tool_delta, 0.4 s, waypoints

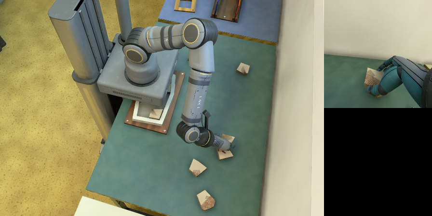R 244 952 391, 37 81 45, 78 -1 -62, 30, tips 12 9 104, 13 66 105, 5 38 53. Base. Camera 1025, 0 87 49, 100 0 0

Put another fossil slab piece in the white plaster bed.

R588391567518501475485t501521497i502481496m500500500 B499500500
